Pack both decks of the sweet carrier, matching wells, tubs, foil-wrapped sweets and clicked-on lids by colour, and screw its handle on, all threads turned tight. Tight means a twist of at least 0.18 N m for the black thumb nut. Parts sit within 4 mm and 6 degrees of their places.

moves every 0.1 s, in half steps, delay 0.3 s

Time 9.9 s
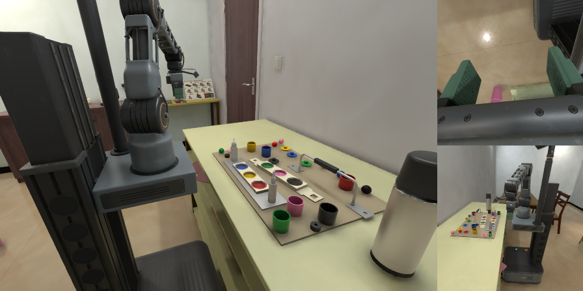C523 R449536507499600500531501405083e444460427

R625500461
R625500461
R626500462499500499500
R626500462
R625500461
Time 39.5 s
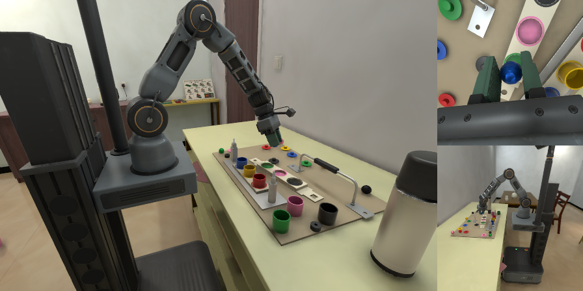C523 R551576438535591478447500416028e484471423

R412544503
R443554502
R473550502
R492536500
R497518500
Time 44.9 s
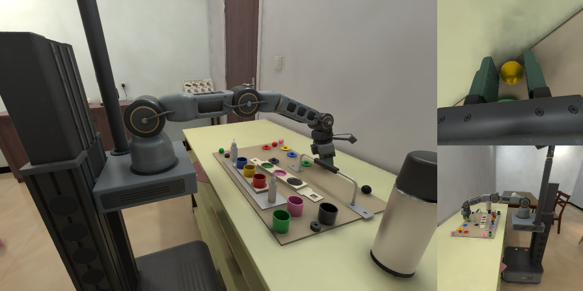C523 R610603439527596495479500402032e519530422

R500500500500500500497
hold
hold
R500480500
R497458500500502500500
R484426496500506500500
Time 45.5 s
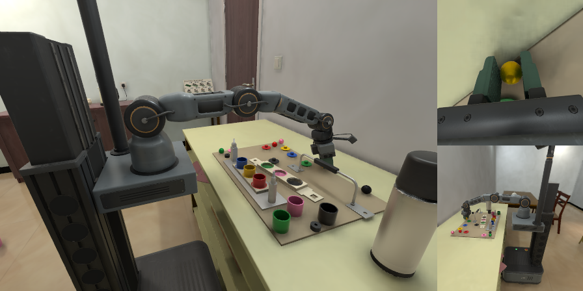C523 R610603439527596495479500402028e519530422

R466410492500508500500
R439410486500510500500
R413428481500512500500
R396450479499516501500
R386464475499516501500
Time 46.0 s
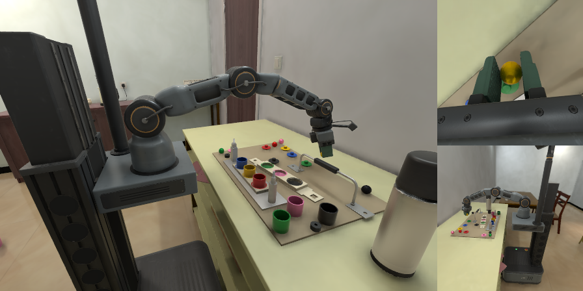C523 R606587438527596494475501403028e516514422

R380480472500518503500
R378490472501518501500
R379498474500518500500
R379500474499516501500
R378504472499516501500
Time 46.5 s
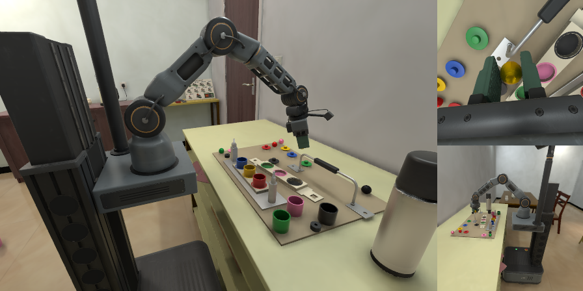C523 R577577432526596490462501408028e499483419

R378510472500514503500
R380518475500512503500
R386526475500508500500
R409542480500504500500
R437554488
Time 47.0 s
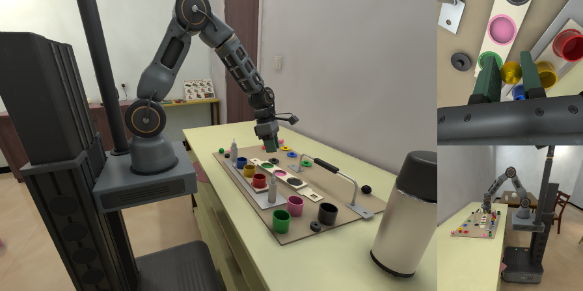C523 R545578425524596486450500414028e481468415

R470552494
R490538499
R499520499
hold
R500500500
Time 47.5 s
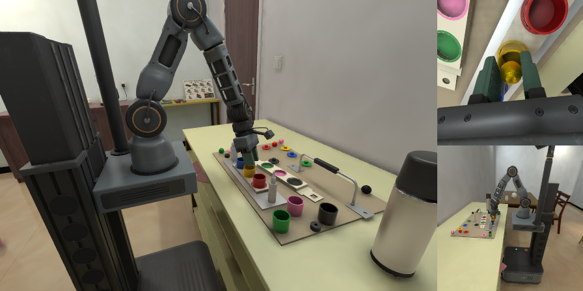C523 R528589422524596486447500415028e478466415

hold
R500500500500500500509
R500502500
hold
hold
hold
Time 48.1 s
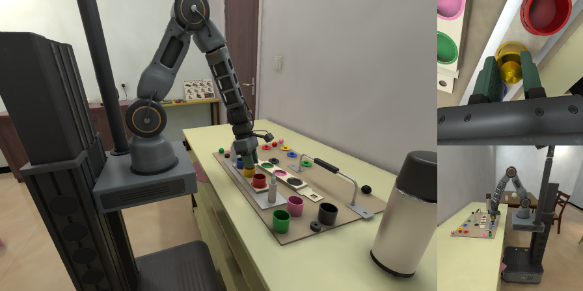C523 R528591422524596486447500415028e480467416

hold
hold
hold
R502486504500500500505
R507472513500496503500
R521464536500486503500
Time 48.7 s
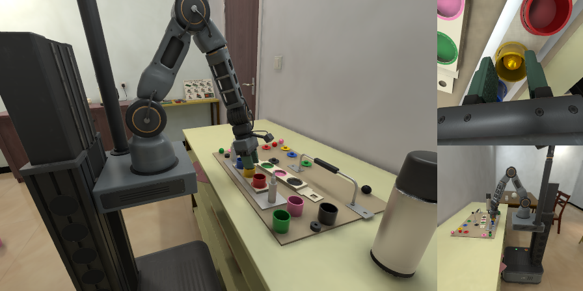C523 R528591422524596486447500415037e480467416

R536468564500476503500
R549476588503464503500
R555486599503456506500
R557494603503448506500
R557496606500444506500
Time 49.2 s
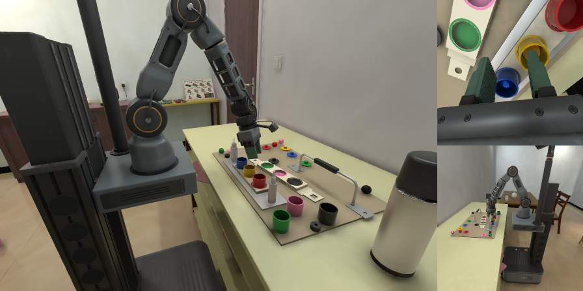C523 R533584431524596489458500409042e477466417

R557498606500442506500
R557500606502440507500
R558502604500440506500
R557502603499442507500
R557506603497446506500
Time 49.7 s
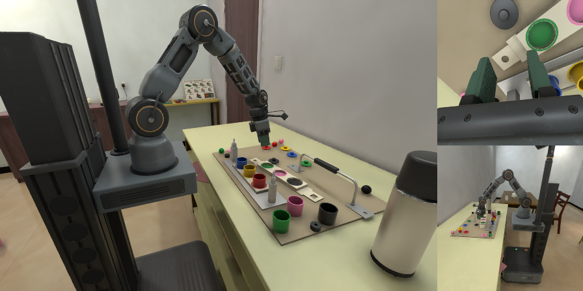C523 R548582459520598501505500400042e485473427

R557508603499450504500
R558512602500458503500
R558518599499468501500
R551532586499482501500
R539542570
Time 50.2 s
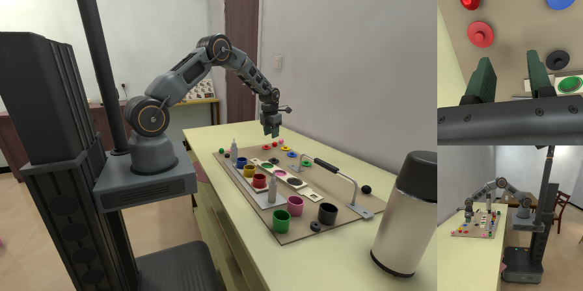C523 R563583487513599508552500414042e495490439

R524544539
R512538514
R504522501
hold
hold
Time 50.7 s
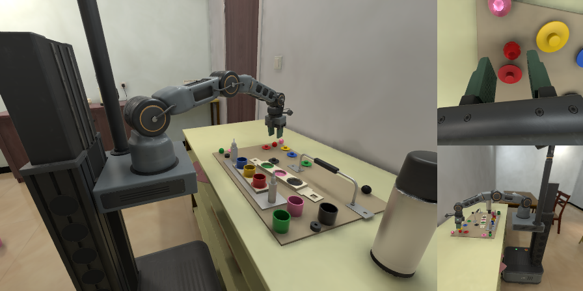C523 R573592504510599508561500421042e503518450

hold
R501516499
R501532499
R500540497
R500534500
R500526500
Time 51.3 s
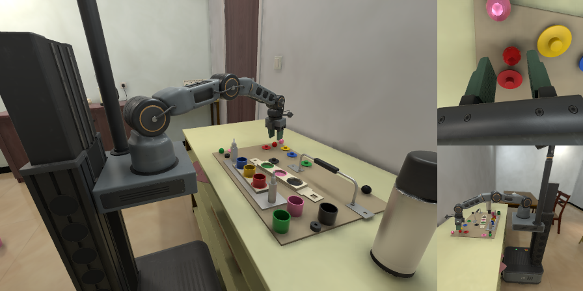C523 R573594504511599509561500421042e504521450

R500518500501500499497
R499510499501500499496
R500506500
R500502500500500500497
hold
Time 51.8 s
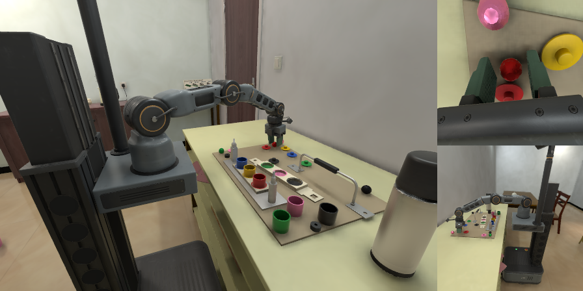C523 R573603504511599509561500421042e504526451

R500498500500498500497
hold
R500500500500500500497
hold
R500500500500500500497
